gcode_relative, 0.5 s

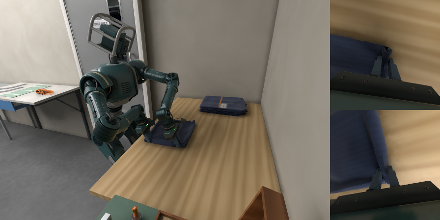R 275 -107 819, 21 13 -97, -1 -99 -14, 19. L 461 -105 821, 35 12 -93, 0 -99 -13, 18. Base. Camera 726 -881 1402, -36 84 -40, 93 37 -6

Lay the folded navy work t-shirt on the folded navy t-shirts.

T1 G91 G1 X-0.5 Y4.5 Z0.6 A-0.1 B0.0 C0.1 S9.2
T2 G91 G1 X-0.1 Y3.8 Z0.3 A0.1 B0.0 C-0.1 S9.0
